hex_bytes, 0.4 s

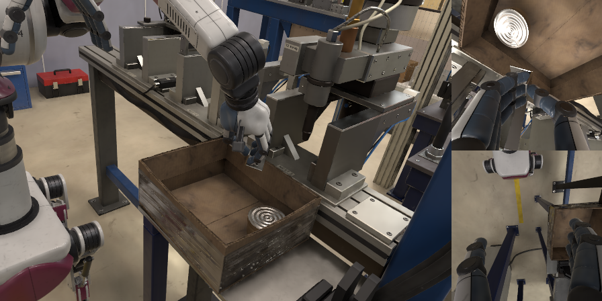R -261 160 589, 0 100 0, 75 0 66, 126, tips 0 -75 145, 23 74 147, 0 74 147, -23 74 147. L 94 357 641, 26 90 36, -95 16 27, 0, tips 0 10 145, 23 -5 146, 0 -7 147, -23 -7 146. Camera 1349, 6 49 87, 99 -12 0

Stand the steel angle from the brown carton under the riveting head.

8008008008008008000008008008008008008008008008008008008007116AC8C796F8CCBC8FFF800800800800800800800800800800800800
